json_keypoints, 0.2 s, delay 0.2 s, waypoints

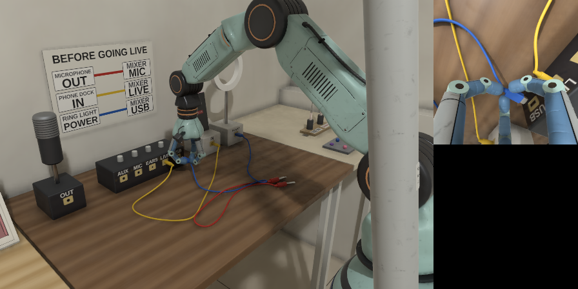R 554 -33 38, -1 0 -100, 100 0 -1, 14, tips 0 -13 131, 14 5 132, -15 6 132. Base. Camera -166 620 493, 63 -68 -38, -73 -68 0
{"arm": {"points": [554.8, -32.9, 157.9, 536.9, -32.7, 38.0, 570.8, -32.6, 37.8], "thumb": [0.0, -13.3, 130.9], "index": [14.4, 5.5, 132.4], "middle": [-14.9, 6.1, 132.0]}, "base": [0.0, 0.0, 0.000]}

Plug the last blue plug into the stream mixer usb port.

{"arm": {"points": [557.6, -32.7, 156.8, 547.4, -32.8, 36.8, 567.5, -32.8, 36.8], "thumb": [0.0, -9.4, 128.1], "index": [3.3, 1.6, 125.4], "middle": [-3.0, 3.0, 125.0]}, "base": [-0.1, 0.0, 0.000]}
